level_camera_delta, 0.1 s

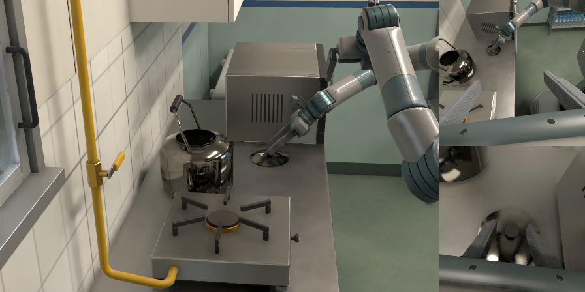R 180 947 2079, -70 71 7, 9 0 100, 60. L 334 465 1454, 2 66 75, 100 -4 1, 128. Camera 1845, -1 41 91, 100 1 0

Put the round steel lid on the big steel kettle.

R497511500500500500500 L500500500500500500500
